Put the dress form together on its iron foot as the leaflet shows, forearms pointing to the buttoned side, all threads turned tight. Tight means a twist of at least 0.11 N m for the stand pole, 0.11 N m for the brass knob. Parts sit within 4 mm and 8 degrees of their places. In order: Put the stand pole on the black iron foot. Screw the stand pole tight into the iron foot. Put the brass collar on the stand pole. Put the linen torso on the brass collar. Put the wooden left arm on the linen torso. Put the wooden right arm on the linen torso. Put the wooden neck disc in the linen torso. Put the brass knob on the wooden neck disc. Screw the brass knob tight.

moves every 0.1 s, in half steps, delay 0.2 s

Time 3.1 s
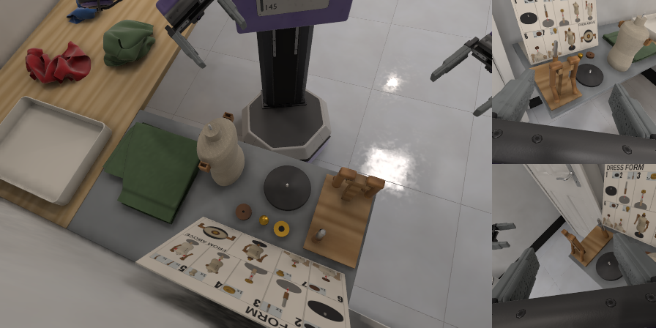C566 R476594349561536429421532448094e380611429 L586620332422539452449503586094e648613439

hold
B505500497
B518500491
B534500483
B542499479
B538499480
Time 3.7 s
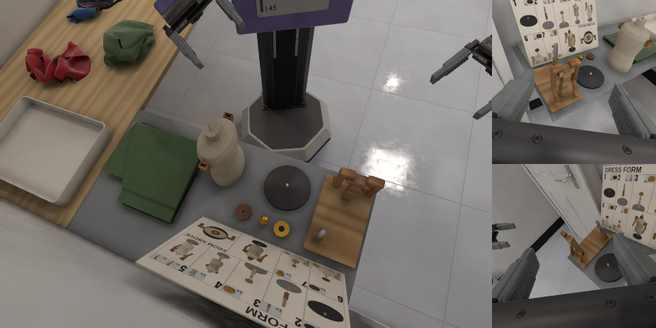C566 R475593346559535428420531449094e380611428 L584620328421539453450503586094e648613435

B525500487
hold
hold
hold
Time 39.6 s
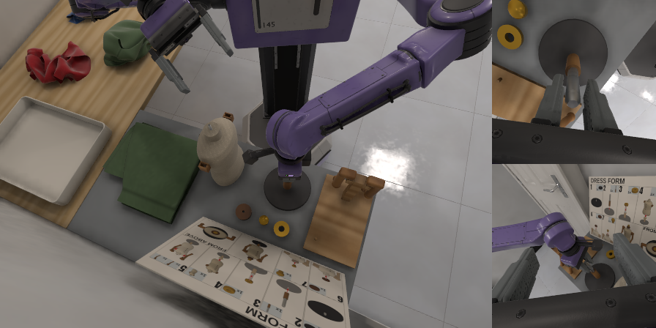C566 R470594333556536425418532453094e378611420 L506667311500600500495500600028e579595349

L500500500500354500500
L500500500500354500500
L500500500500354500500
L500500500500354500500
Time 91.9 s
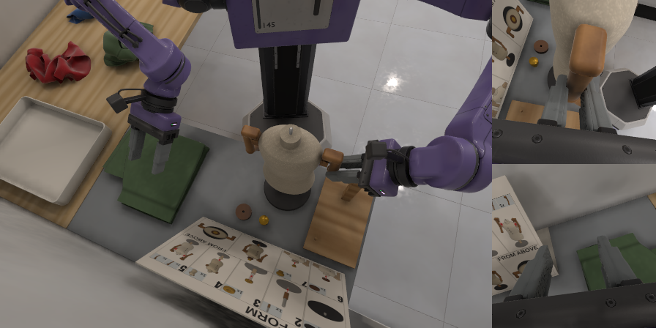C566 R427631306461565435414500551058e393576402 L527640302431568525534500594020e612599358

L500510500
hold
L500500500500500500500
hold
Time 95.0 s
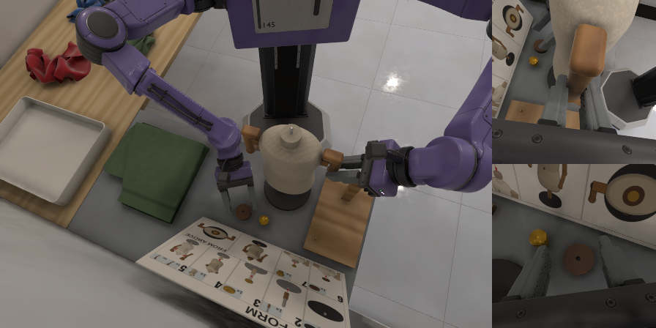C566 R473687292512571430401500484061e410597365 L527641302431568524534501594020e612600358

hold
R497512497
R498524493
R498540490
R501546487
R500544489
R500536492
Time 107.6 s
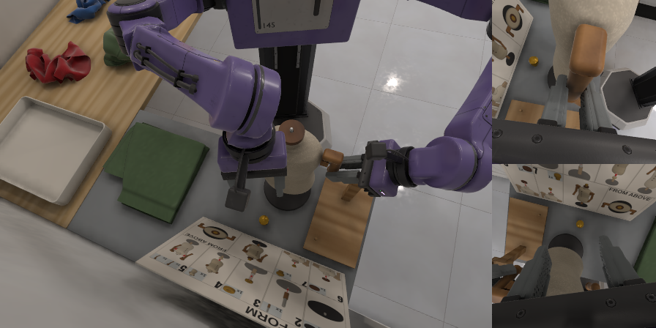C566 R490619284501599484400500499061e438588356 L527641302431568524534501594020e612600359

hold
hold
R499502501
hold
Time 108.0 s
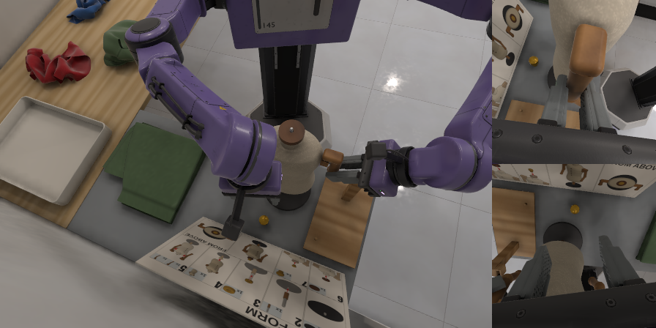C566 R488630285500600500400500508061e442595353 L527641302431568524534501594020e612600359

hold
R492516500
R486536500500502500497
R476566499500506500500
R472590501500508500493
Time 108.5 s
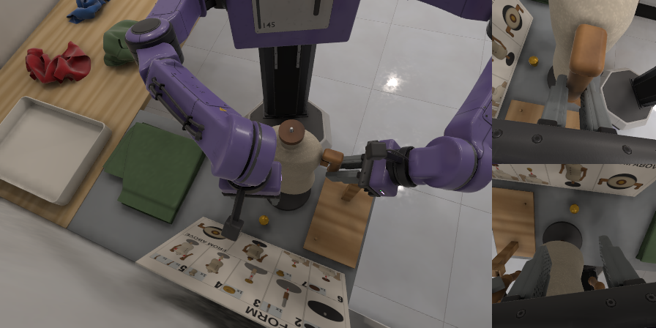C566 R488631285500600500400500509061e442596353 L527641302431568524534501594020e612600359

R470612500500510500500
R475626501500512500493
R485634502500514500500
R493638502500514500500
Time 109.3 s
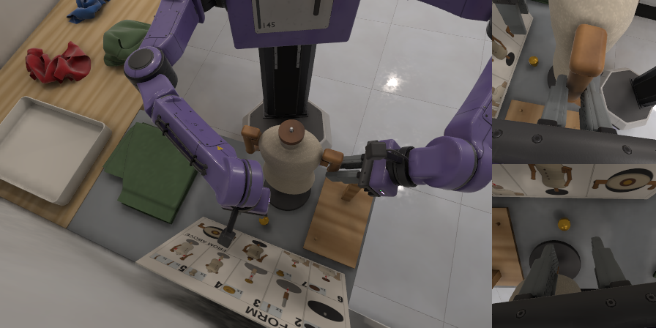C566 R482663285500600500402500519044e432614352 L527641302431568524534501594020e612600359

R527582500500506500497
R521562501
R511538500499502499500
hold
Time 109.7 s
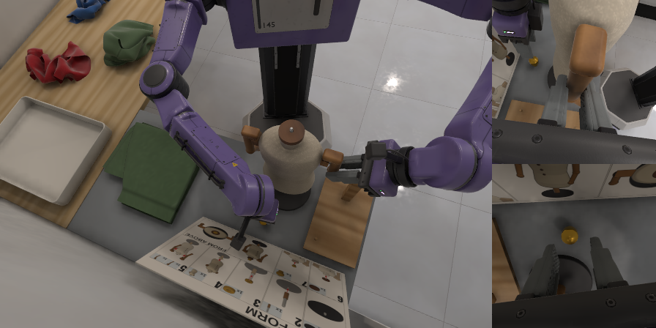C566 R487681285500600501403500525041e436624352 L527641302431568524534501594020e612600359

hold
hold
hold
hold
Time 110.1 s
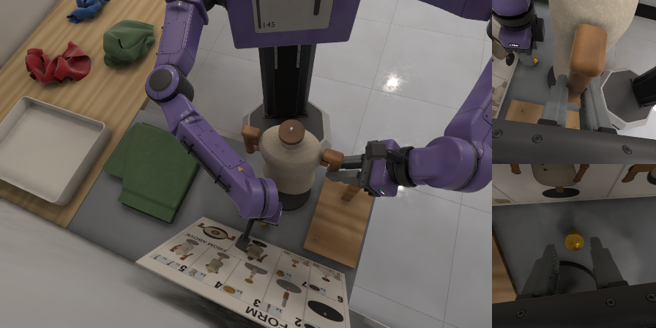C566 R488685285500600500403500526041e437627352 L527641302431568524534501594020e612600358

hold
R501512501
R501528501
R501544501
R500552500
R499548501
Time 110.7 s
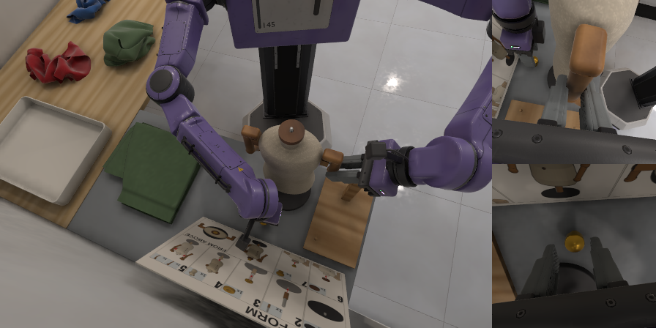C566 R488688286500600500403500526041e437627352 L527641302431568524534501594020e612600358

R499540501
R499526501
hold
R500506500
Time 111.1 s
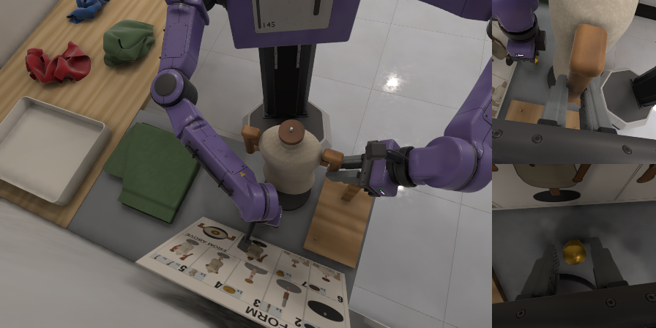C566 R488695286500600500403500526041e438631353 L527641302431568524534501594020e612600359

hold
R500500500500500500460
hold
hold
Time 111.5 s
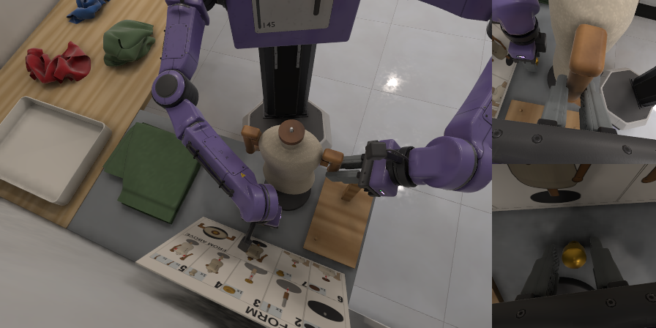C566 R488696286500600500403500526041e439632353 L527641302431568524534501594020e612600358

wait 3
R497478500500498500500
R490456502500494500500
R475426504500484500500
R459406508500476500500
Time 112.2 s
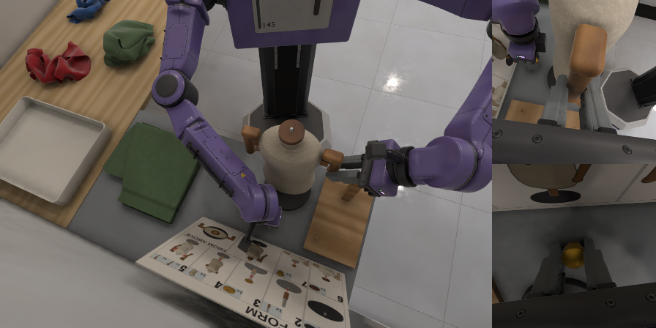C566 R488696286500600500403500525027e439631353 L527641302431568524534501594020e612600358

R441388513500468500500
R433376519501462501500
R429370524501458501500
R432366529501454501500e431430524
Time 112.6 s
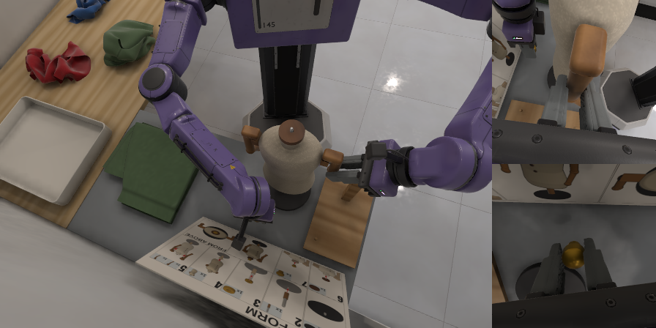C566 R483683286500600499401500516027e432625353 L527641302431568524534501594020e612600358

R435364535501452501500
R442362539503450500500
R453360544503450500500
R468358549503450500500
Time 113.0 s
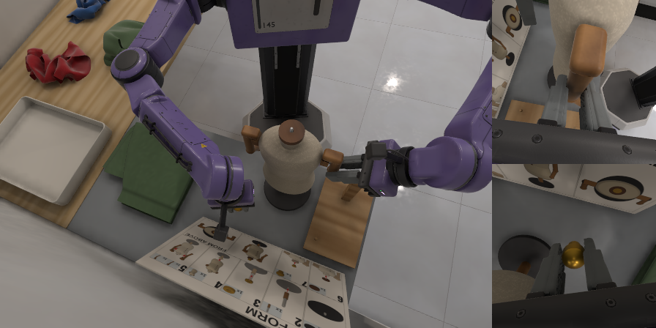C566 R473663290500600499400500493027e421614356 L527641302431568524534501594020e612600358

R489358553500448500500
R508358556500448500500
R534364557500448500500
R556370555501450501500
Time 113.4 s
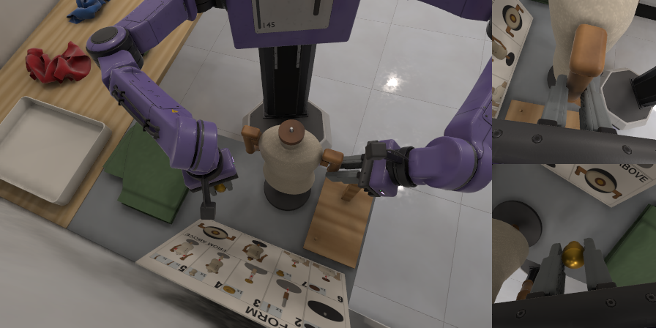C566 R467642297500600500406500467027e414602361 L527641302431568524534501594020e612600358

R578382551501450501500 L500500500
R596392546501452501500
R610404540501454499500
R620414536501456499500
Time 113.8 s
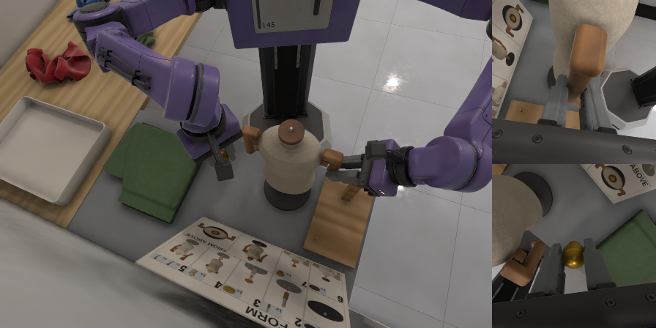C566 R473622305500600500418500443027e417590363 L527641302431568524534501594020e612600358

R620428527500460500500
R611440522500466500500e594464490
R591456514500474500500
R568470509499480499500
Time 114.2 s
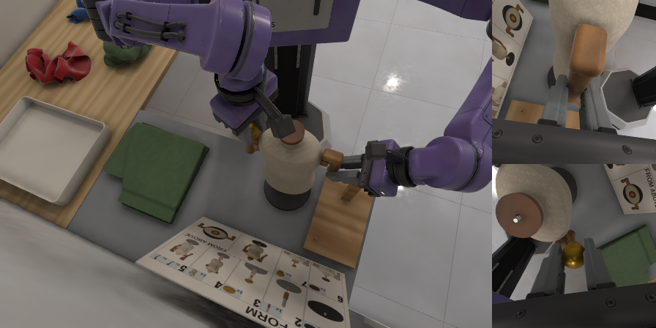C566 R490608311500600500434500425027e429580362 L527641302431568524534501594020e612600358

R540482504
R520490502
hold
hold
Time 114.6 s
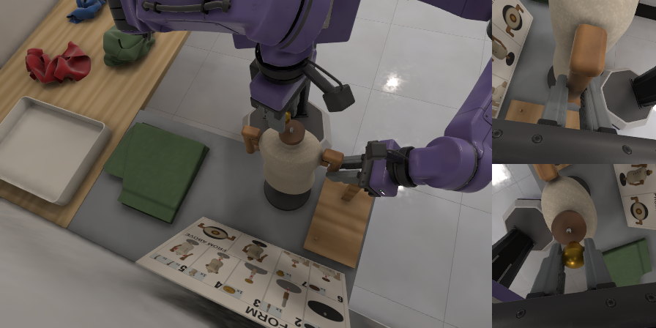C566 R503603312500600500443500418027e440577361 L527641302431568524534501594020e612600358

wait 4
R500502500
hold
hold
hold
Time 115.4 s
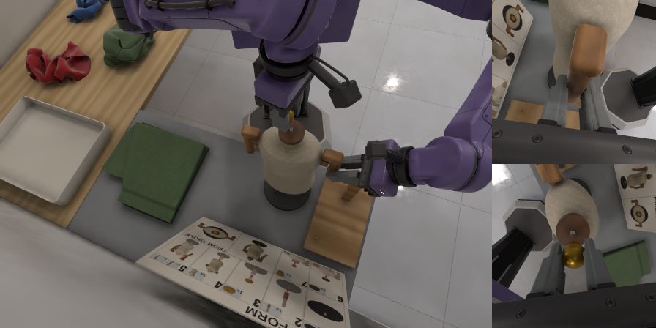C566 R503602312500600500444500417027e441577361 L527641302431568524534501594020e612600358

hold
R507500496
R515500490
R517506488
R514508488
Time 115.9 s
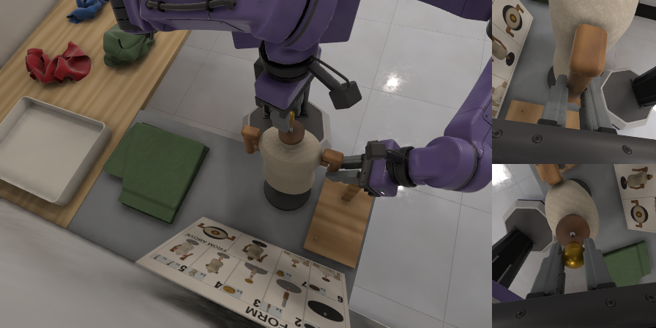C566 R504603312500600500444500417027e441577361 L527641302431568524534501594020e612600358

R508508494500500500500
hold
R500502500
hold
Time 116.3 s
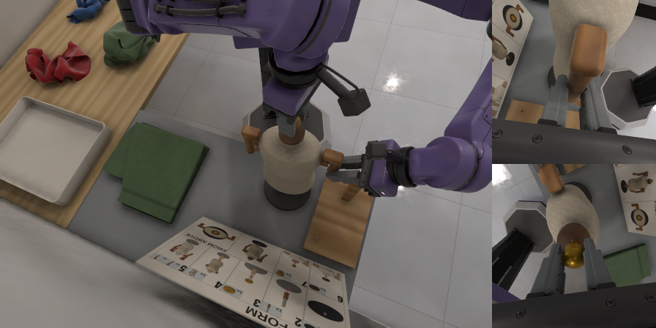C566 R506604311500600500444500417027e444577360 L527641302431568524534501594020e612600358

hold
R500500500
R500504500
R500506500
R501508501
R500510500
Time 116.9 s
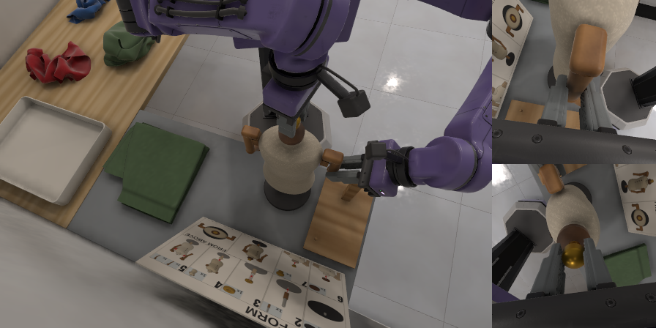C566 R506604310500600500444500417027e444578360 L527641302431568524534501594020e612600358

R500510500
R500510500
R500510500
R500508500
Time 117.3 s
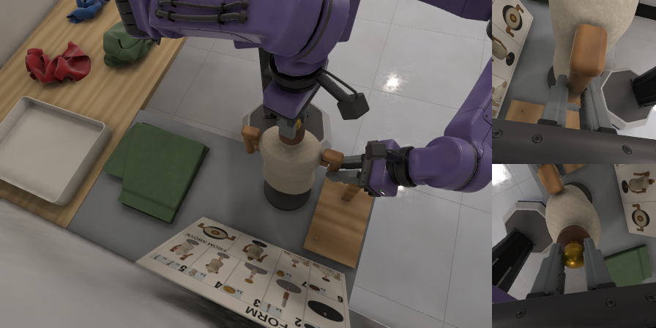C566 R506606310500600500444500417027e444579359 L527641302431568524534501594020e612600358

hold
R500500500
hold
hold
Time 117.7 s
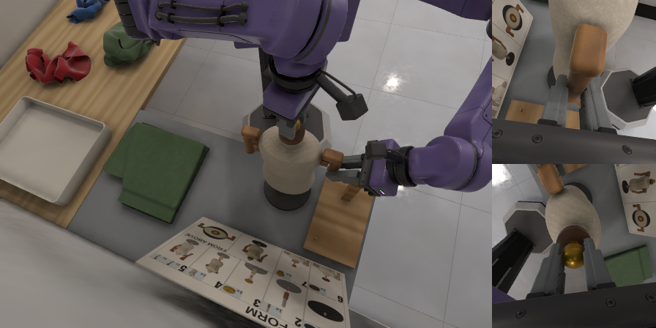C566 R506606311500600500444500417027e443579359 L527641302431568524534501594020e612600358

hold
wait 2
R500500500500544500500
R500500500500588500500
R500500500500628500500
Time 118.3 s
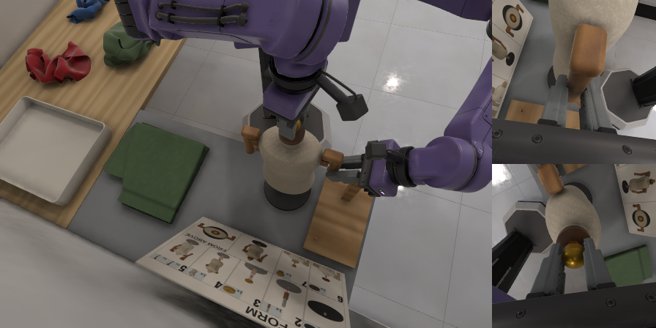C566 R506606311500600500444500417027e443579359 L527641302431568524534501594020e612600358

R501500501500644500500
R501498501500648500500
R501498501500650500500
R501498501501650499500
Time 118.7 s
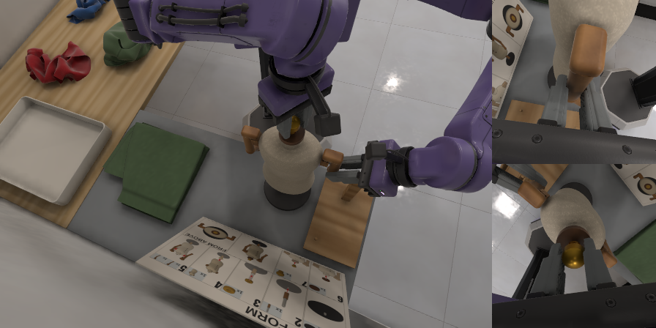C566 R506606310500600500410500457027e443580358 L527641302431568524534501594020e612600358

R500498500501652499500
R500498500499652499500
R500498500499652499500
R501498501499652499500e500510494
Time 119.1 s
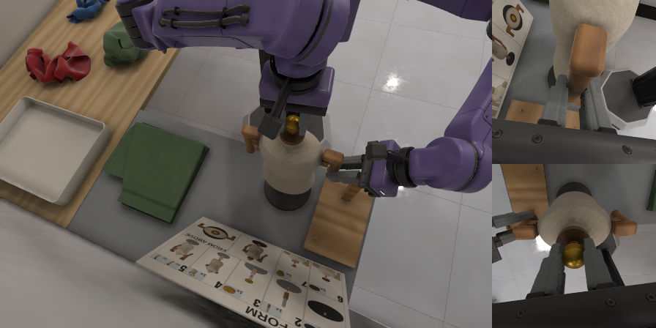C566 R506606310500600500406500533027e444583357 L527641302431568524534501594020e612600358

R501498501499652499500
R501498501499652499500e499502499
R501498501499644499500
R500498500499606499500
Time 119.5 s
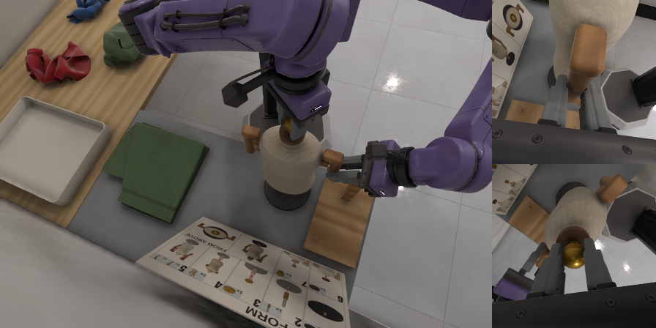C566 R506606310499600500458500591027e444585356 L528641302431568524534501594020e612600358

R500498500500564497500
hold
hold
R500498500500502500500
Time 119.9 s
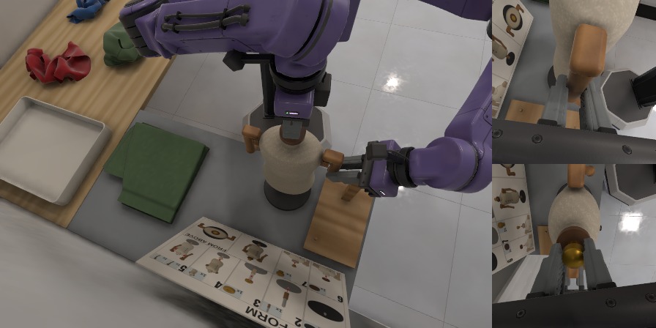C566 R506606311500600500520500598027e444585356 L528641302431568524534501594020e612600358

R500498500500500500500
hold
R500498500500500500512
hold
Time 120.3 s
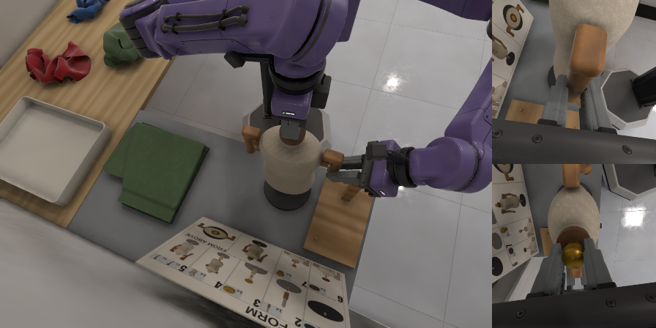C566 R506606310500600500524500597027e444586356 L528641302431568524534501594020e612600358

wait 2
R501502501500498500500
R499502501500486500500
R497502503500468500500
R497500503500432500500
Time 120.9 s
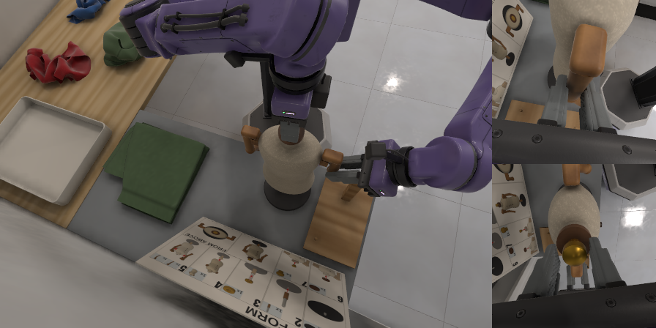C566 R506606310500600500524500597039e444585356 L527641302431568524534501594020e612600358

R499500501500398500500
R500500500500372500500
R500498500500360500500
R500498500500356500500
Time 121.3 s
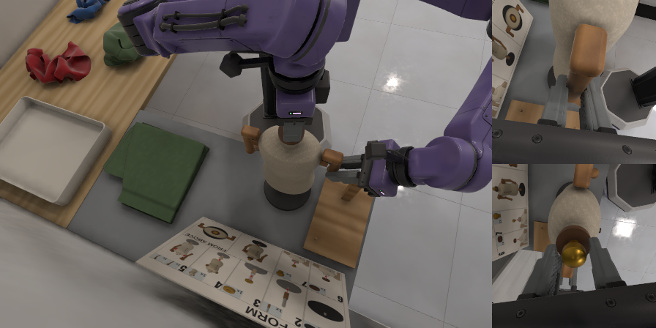C566 R506606311500600500497500600039e444585356 L527641302431568524534501594020e612600358

R500500500500354500500
R500500500500352500500
R500500500500352500500
R500498500500352500500
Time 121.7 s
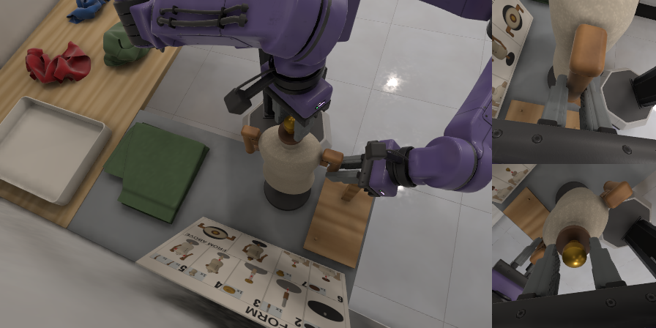C566 R506606311500600500430500571039e443581358 L527641302431568524534501594020e612600358

R500498500500352500500
R500498500500352500500
R500500500500352500500
R500500500500352500500
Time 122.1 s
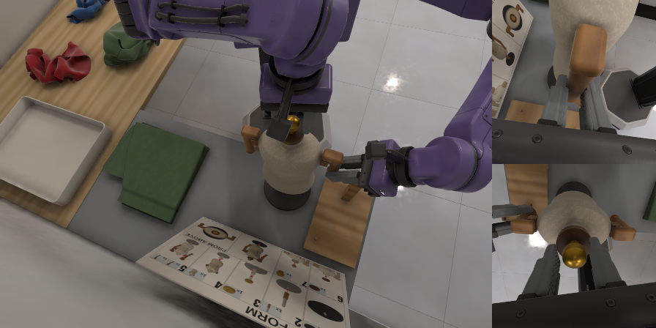C566 R506606311500600500400500501039e443578359 L527641302431568524534501594020e612600358

R500500500501352499500
R500500500501352499500
R499498501501352499500
R500500500500352500500
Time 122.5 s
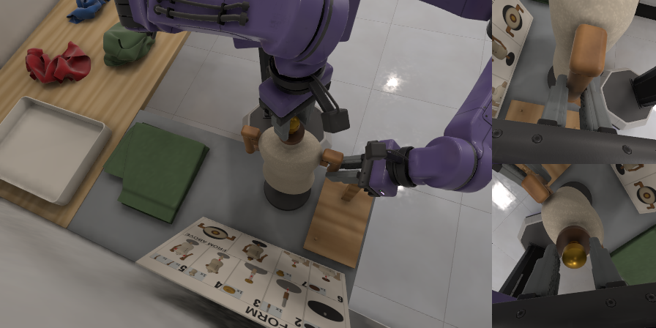C566 R506606311499600500428500431039e443576361 L527641302431568524534501594020e612600358

R499500501500352500500
R500500500500352500500
R501498501500356500500
R500500500500378500500
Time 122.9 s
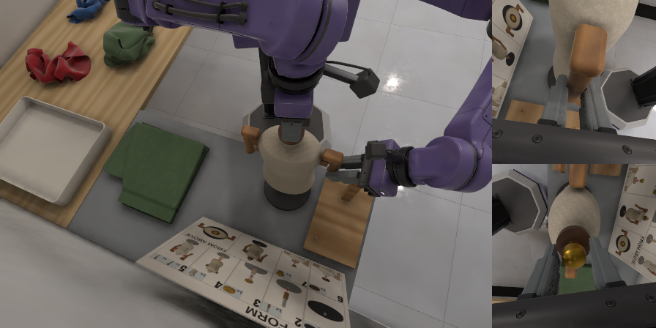C566 R506606311500600500497500400039e443574362 L527641302431568524534501594020e612600358

R500500500500406500500
R500500500500442500500
hold
hold
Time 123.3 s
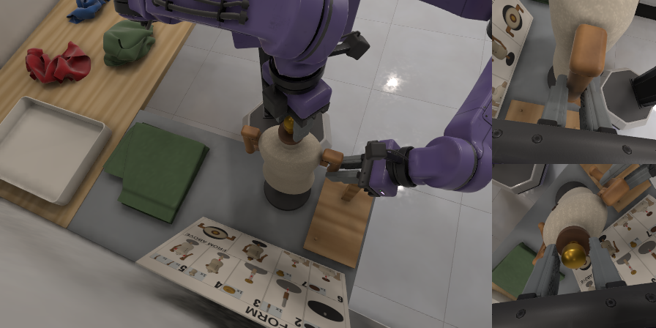C566 R506606311500600500561500421039e444573363 L527641302431568524534501594020e612600358

R500498500500498500461
hold
hold
hold
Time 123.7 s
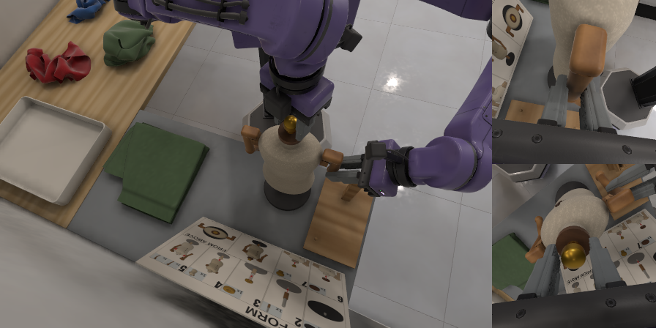C566 R506606311500600500571500429031e444572363 L527641302431568524534501594020e612600358

R499500501500506500500
R499500501500542500500
R499500501500582500500
R500500500500618500500e498512493
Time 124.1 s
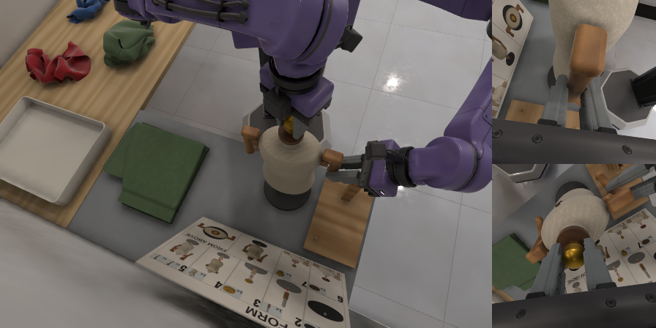C566 R506606311500600500570500428027e444572363 L527641302431568524534501594020e612600358

R500500500500634500500
R500500500500640500500
R500500500500642500500
R501500501500644500500
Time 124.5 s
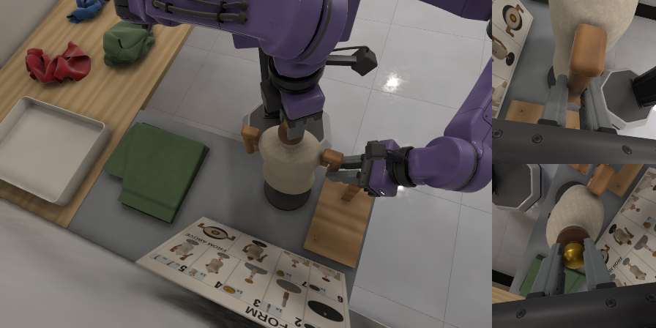C566 R506606311500600500519500402027e443574362 L527641302431568524534501594020e612600358

R501500501500644500500
R501500501500644500500
R500498500500644500500
R499498501500644500500
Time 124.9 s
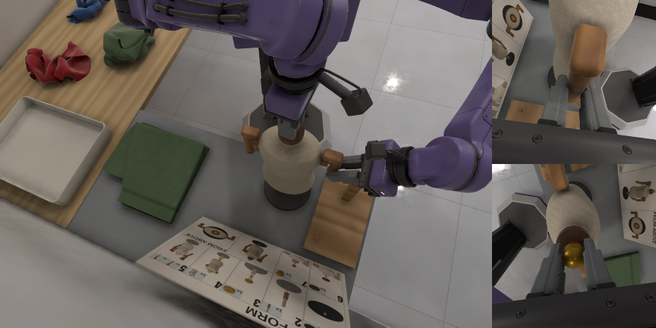C566 R506606311500600500447500415027e443575361 L527641302431568524534501594020e612600358

R499498501499644499500
R500498503499644499500e497520489
R501498501500644500500
R500498500500644500500
